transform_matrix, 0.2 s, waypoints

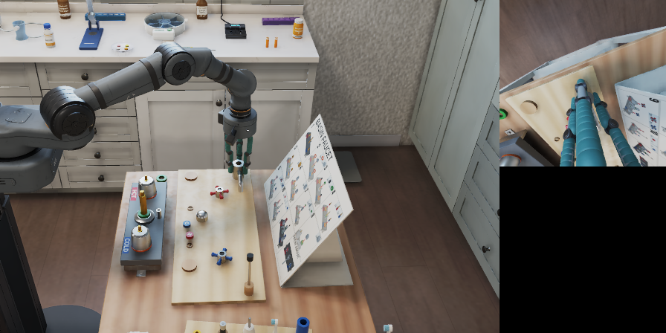R 644 204 52, 0 0 -100, 93 37 0, 36. Base. Camera 532 -1168 1093, 9 79 -60, 100 -8 4
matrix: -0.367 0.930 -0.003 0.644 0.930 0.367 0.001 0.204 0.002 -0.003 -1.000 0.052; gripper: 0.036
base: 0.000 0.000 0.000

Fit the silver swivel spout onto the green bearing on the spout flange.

matrix: -0.367 0.930 -0.002 0.643 0.930 0.367 -0.001 0.202 0.000 -0.002 -1.000 0.075; gripper: 0.027
